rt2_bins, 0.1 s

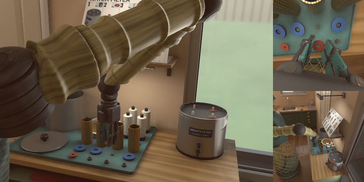R 644 -130 100, 0 0 -100, -30 -95 0, 30. Base. Camera -293 -593 631, 89 33 -30, 36 -93 3

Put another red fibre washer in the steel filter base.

0 136 112 135 129 128 117 201 128 128 128
